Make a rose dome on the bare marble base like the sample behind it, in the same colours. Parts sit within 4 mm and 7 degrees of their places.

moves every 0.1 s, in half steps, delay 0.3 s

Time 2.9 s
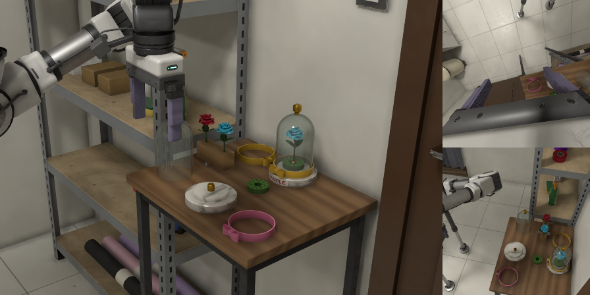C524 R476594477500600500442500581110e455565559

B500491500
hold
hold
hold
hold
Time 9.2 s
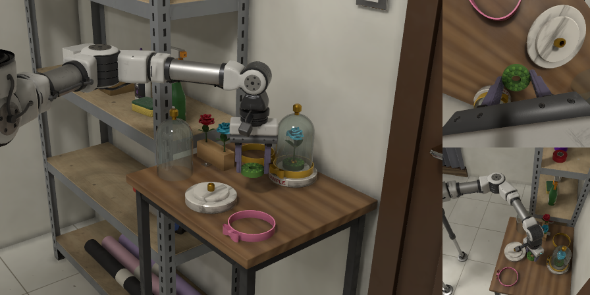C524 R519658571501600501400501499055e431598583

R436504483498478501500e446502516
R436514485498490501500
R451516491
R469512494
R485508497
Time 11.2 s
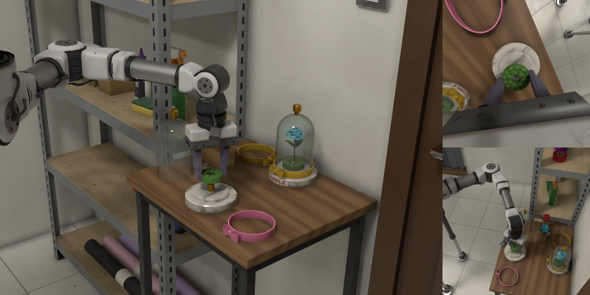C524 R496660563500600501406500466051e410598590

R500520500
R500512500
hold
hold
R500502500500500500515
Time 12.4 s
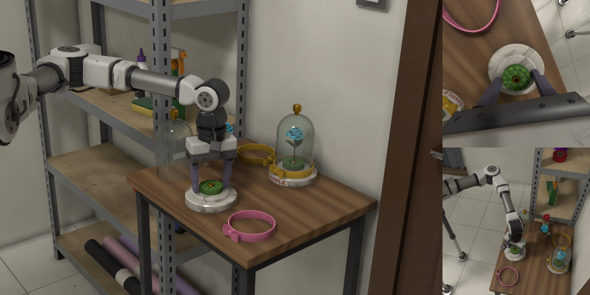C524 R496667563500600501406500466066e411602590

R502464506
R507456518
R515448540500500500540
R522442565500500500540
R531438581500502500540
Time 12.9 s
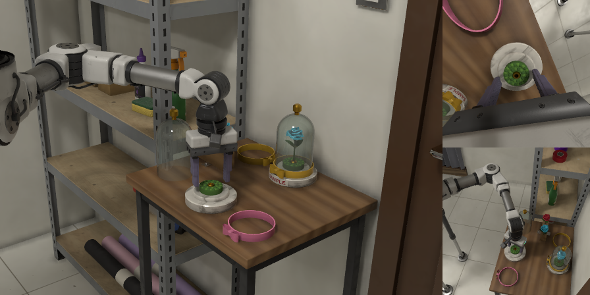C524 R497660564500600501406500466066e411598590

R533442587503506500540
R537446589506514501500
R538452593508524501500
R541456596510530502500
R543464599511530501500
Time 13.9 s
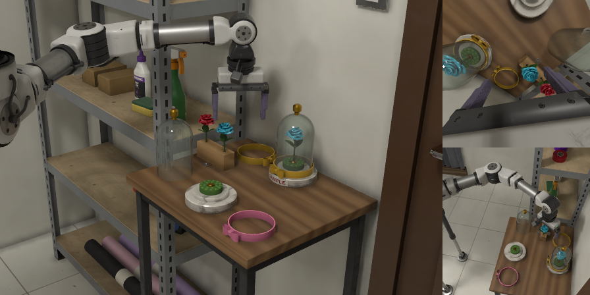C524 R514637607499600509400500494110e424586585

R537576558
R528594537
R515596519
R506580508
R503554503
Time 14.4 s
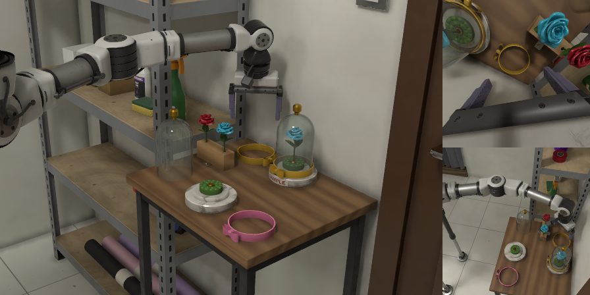C524 R525650627501599514400500509110e445594576

R501530502
hold
hold
hold
hold
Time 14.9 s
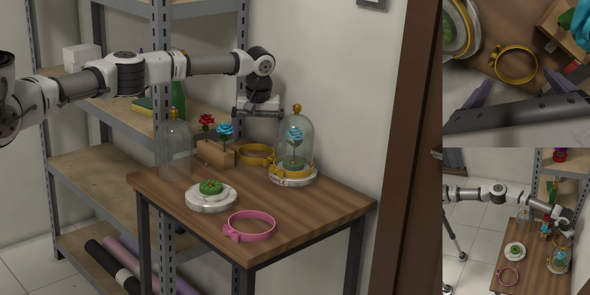C524 R526662628502599515400500508110e446600575

hold
R498524501
R498548504498502501500
R498552504
R500536500500500500500
R500524500
R498518501500500500490
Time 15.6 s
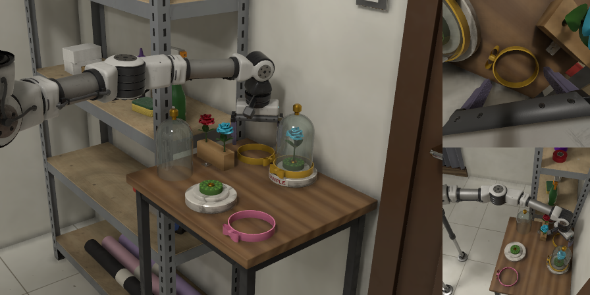C524 R525667628501599515400500509110e447603574

R500512500
hold
R500500500
hold
hold
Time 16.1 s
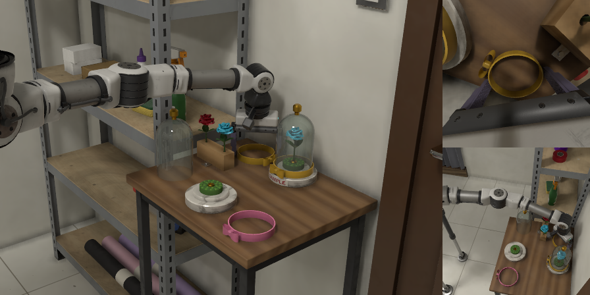C524 R525674629501599514400500509110e448606573

R500498500
R500486500
R500470500
R502442499500506500500
R500420497500512500500
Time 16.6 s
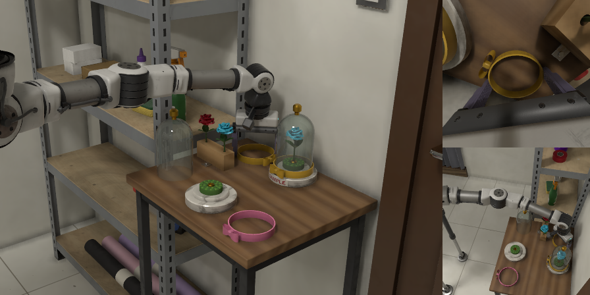C524 R525673629501599514400500509104e448606573

R498402491500526500500
R496398485500538500500
R493398472500546500500
R491406458500548500500
R483420439498548501500
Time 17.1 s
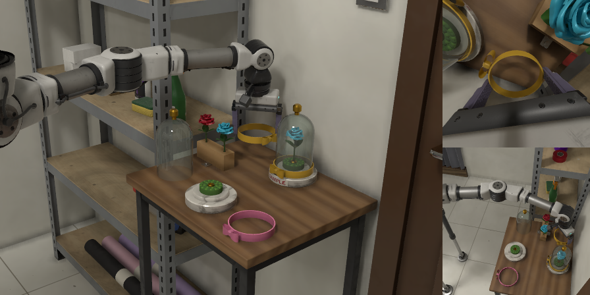C524 R525655627503599515402500522104e445598576

R479436424497548500500
R470460411498548501500e436484527
R467482403498548501500e435500525
R464504400498548501500e438508523
R463520401497550500500
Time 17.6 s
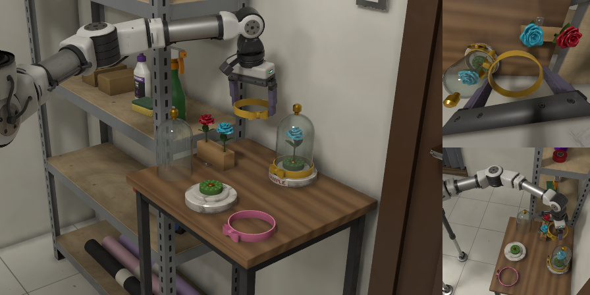C524 R521634613509599512421500561104e431586582

R459532404497550500500
R459540407498548501500
R457548411498548501500
R456552415498548501500
R455554423498546501500
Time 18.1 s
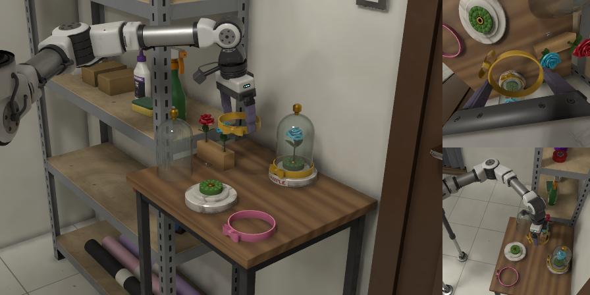C524 R511638586514599507458500591104e413588589

R457554432498542501500
R461552444497532500500
R464548457499520498500
R476538471500510500500
R486526486
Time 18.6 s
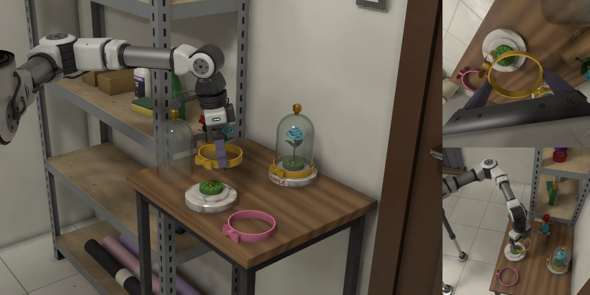C524 R501650568515599501493500600104e406594591

R495514494
hold
hold
hold
hold
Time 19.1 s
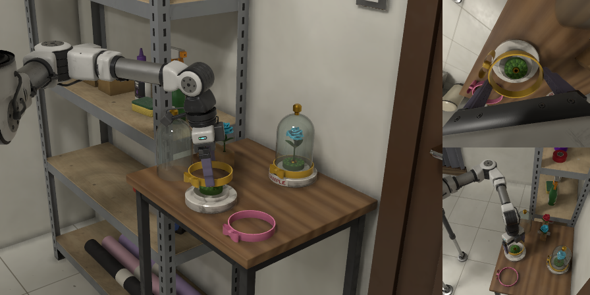C524 R496657563515599500500500600104e402599591

R501522502
R501544502
R500548500
R500534500
R500524500
R500520500
R500512500
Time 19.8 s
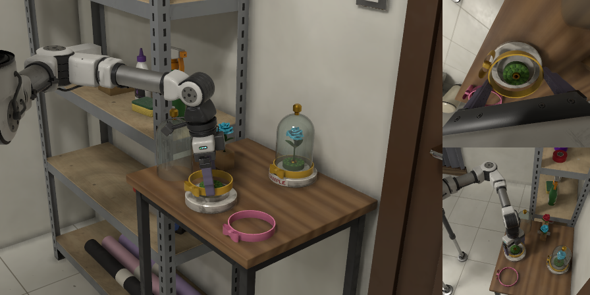C524 R496664563515599500500500600104e402602591

hold
hold
R500500500500500500510
hold
hold
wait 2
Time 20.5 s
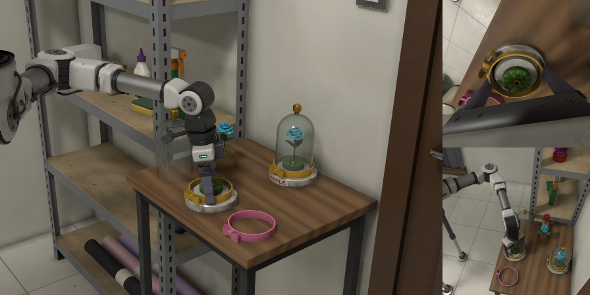C524 R496668563515599500500500600104e402604591

hold
R500492500
R500480500
R500460500500498500500e500488500
R501438502500490500500
R502426506500476500464
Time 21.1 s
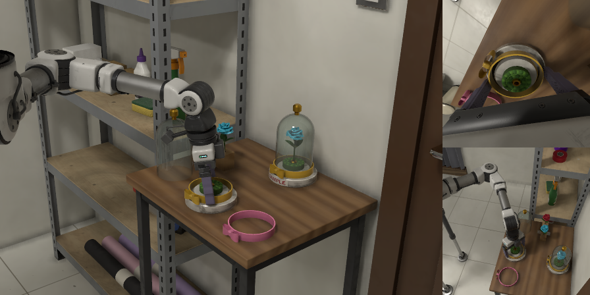C524 R496668563515599500500500600110e402604591

R500424513498460501500
R503424523500446503500
R504422533500436503500
R507422543501432502500
R509426552500430500500
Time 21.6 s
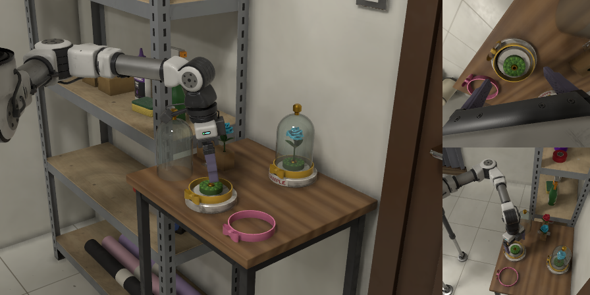C524 R496652564515599502484500599110e403596591

R513434562498430501500
R513444572498430501500
R515458578498430501500
R516472583498432501500
R517490580500436500500
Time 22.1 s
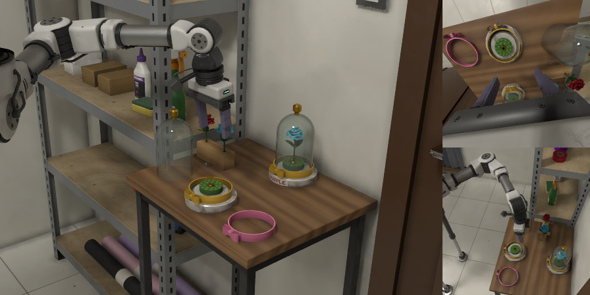C524 R498633576509599509430500572074e405584590

R516508573500442500500
R512524558500450500500
R509536542500462500500
R506540526500476500500
R503534513500488500500
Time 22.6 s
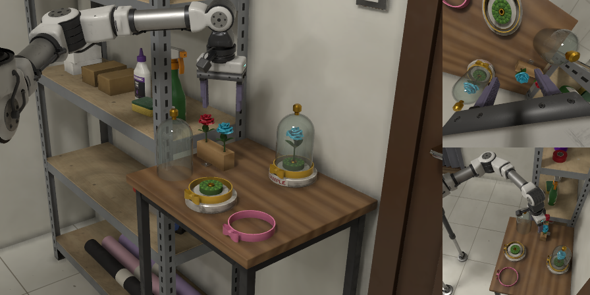C524 R502627596502599511402500520074e412579588

R501522504
hold
hold
hold
hold
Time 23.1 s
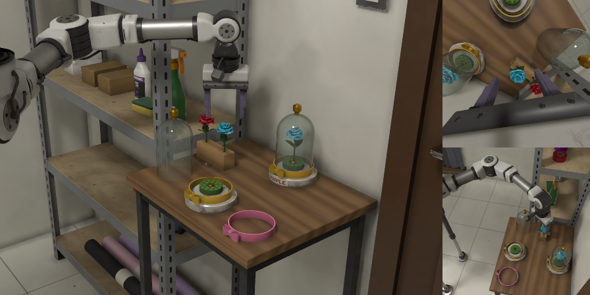C524 R503635603500599511400500500074e414583588

hold
R501514523
R502530543
R501546546
R500550534502500499500
R500544518
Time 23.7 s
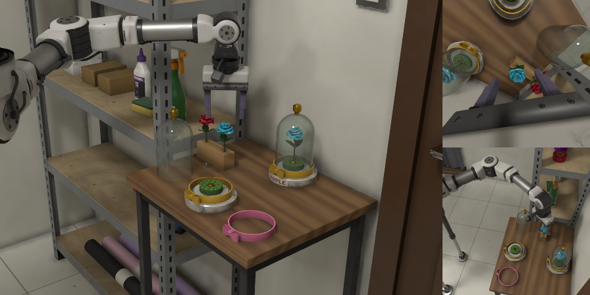C524 R503637605500599511400500500074e414584588

R499536508
R500528500
R499522498500500500460
R500512500500500500460
R500504500500500500460
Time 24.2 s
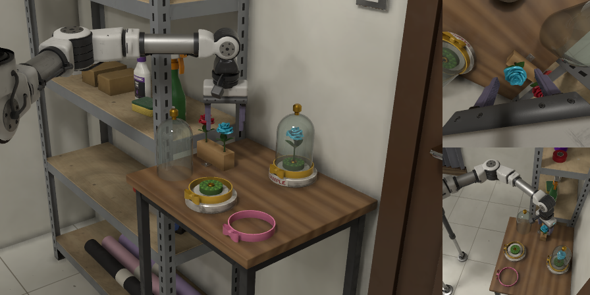C524 R503648611500599511400500500074e415589589

R500500500
R500500500500500500460
R500500500500500500469
R500500500
hold
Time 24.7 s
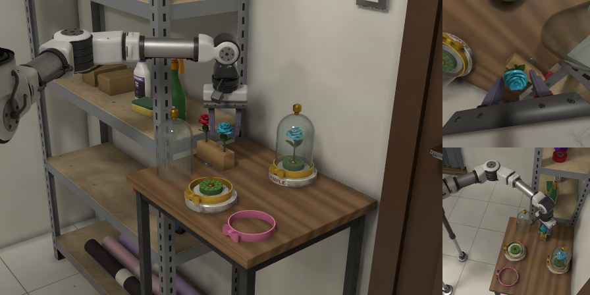C524 R503651611500599511400500500050e415591589

R500498500
R500486500
R500470500
R500448500
R500436500500498500500
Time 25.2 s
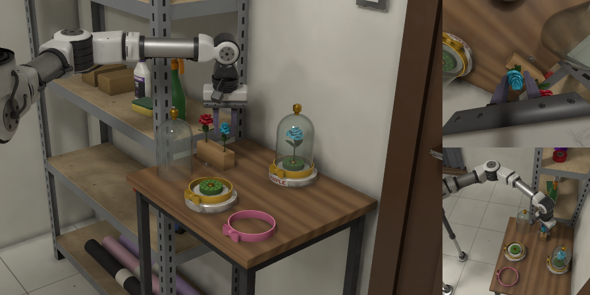C524 R503650611500599511400500500030e415591589

R502434499500492500500
R500444497500484500500
R501452494500468500500
R500458490500452500500
R499460486500440500500
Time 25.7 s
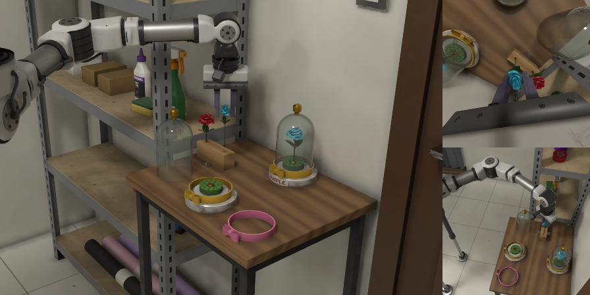C524 R503635611500599511400500495027e416583588

R499462480500432500500
R499464477500428500500
R498468473500428500500
R500472469499428498500
R501476463499428498500
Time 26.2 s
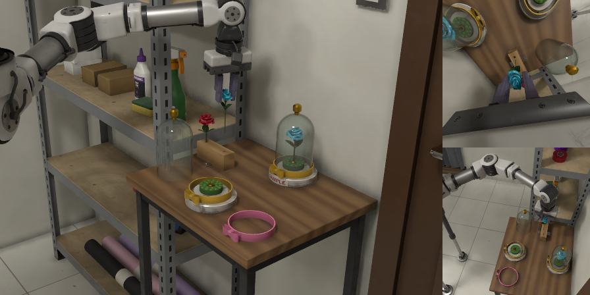C524 R503626607495599510413500450027e418578586

R501480460498428501500
R500484459498428501500
R500488459500428500500
R500492459500428500500
R501496457500428500500
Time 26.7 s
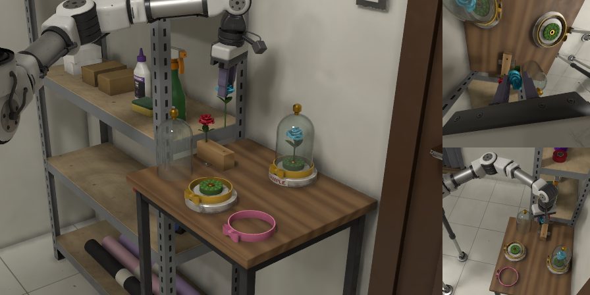C524 R503619598490599504461500408027e421573584

R501500457500428500500
R501504457500428500500
R501506457500426500500
R501510457500426500500e491500502
R501512457499428498500
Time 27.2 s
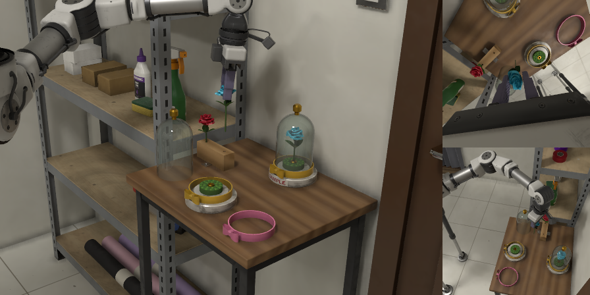C524 R503618588490599498525500403027e421570583

R501516460499428498500
R502520462498428501500
R502524465498428501500
R504526468500428500500
R502530475500430500500
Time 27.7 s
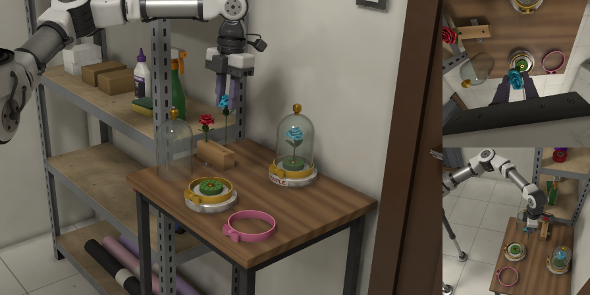C524 R504622576494599491582500443027e418569583

R502532477500436500500
R502534483500448500500
R504534489500460500500
R503530495499474498500
R500524497499486498500
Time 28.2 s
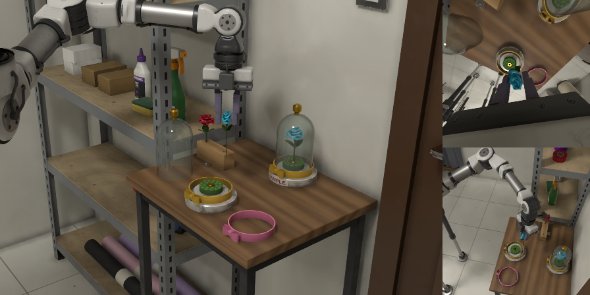C524 R505629569499599489600500494027e416567583

R500514500
hold
hold
hold
hold
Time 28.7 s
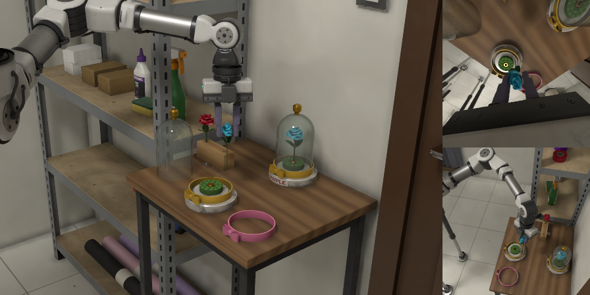C524 R505635568502599489599499510027e415568584

R477506485503500500500
R455512470
R450518471
R464522478
R481530487
R493534495
R500534500
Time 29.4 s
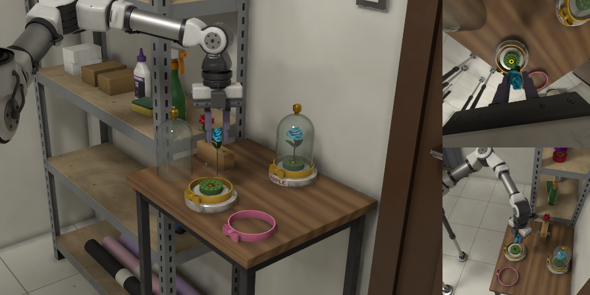C524 R498637564502600491599499510027e409567585

R500532500
R500528500
R500522500
R500512500
hold
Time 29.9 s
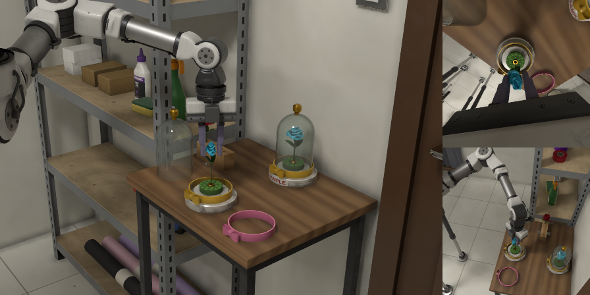C524 R496645562502599490599499510027e408570586

hold
hold
R500502500500500500537
hold
hold
hold
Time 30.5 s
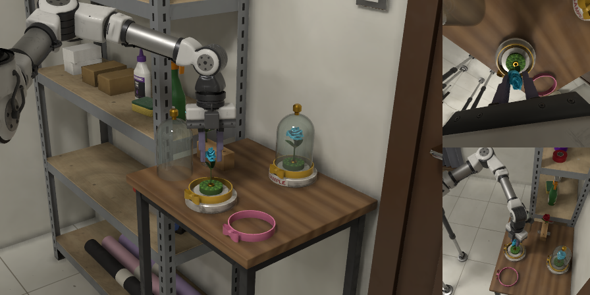C524 R496648563502599490599499510027e409571586

hold
hold
R500496500
R500484500
R500468500
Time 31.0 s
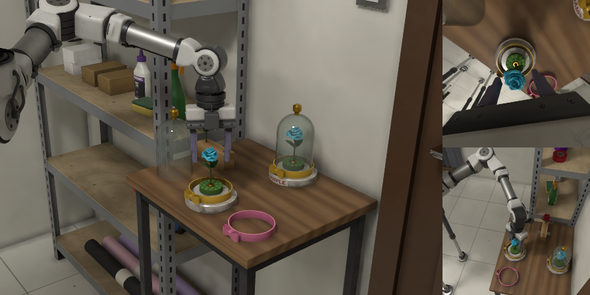C524 R496648563502599490599499510064e409571586

R498444501
R497428505503502500480e486488499
R488424517506510501500e484508506
R478432536511520501500e477508506
R463442559518528500500e462488501
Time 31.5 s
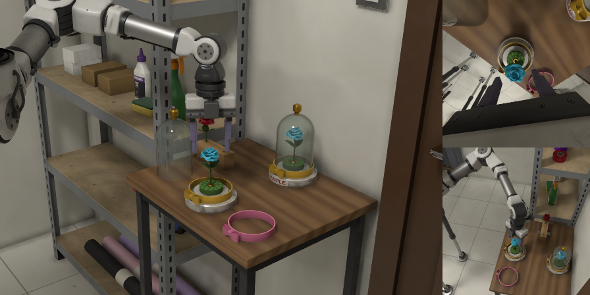C524 R496640563502600490599499510064e408568585

R454450577524534501500e450492502
R448464585526536500500e443510506
R449478583522532498500e437514505
R454490579514522499500e442508502
R457494574507512499500
